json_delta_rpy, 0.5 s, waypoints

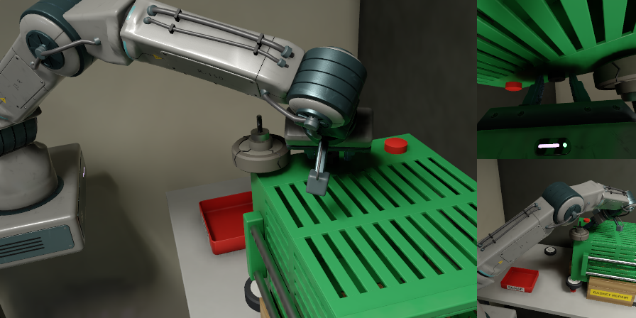R 587 -351 359, 33 63 -71, -88 47 1, 44. Base. Camera 307 -927 691, 20 86 -47, 96 -27 -7

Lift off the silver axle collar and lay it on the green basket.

{"arm": {"position": {"x": -17.8, "y": 6.4, "z": 62.9}, "rotation": {"roll": -14.0, "pitch": 0.9, "yaw": 8.0}}}
